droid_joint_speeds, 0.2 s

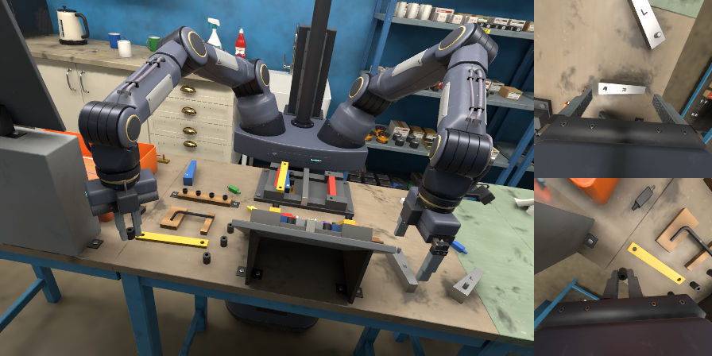R joints 12 65 14 36 -33 79 -43, 670 -314 58, 0 0 -100, -67 74 0, 15. L joints 10 51 14 67 -34 67 -69, 601 245 69, 0 0 -100, 99 12 0, 110. Torso joints 581. Base. Camera 1085 -26 487, -85 -6 -52, -14 99 10

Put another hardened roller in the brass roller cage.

[-0.06, -0.45, 0.09, 0.70, -0.05, -0.12, 0.08, 1.00, 0.00, -0.01, 0.00, 0.00, 0.00, 0.01, 0.00, 0.00, -0.005, 0.000, 0.000, 0.00]
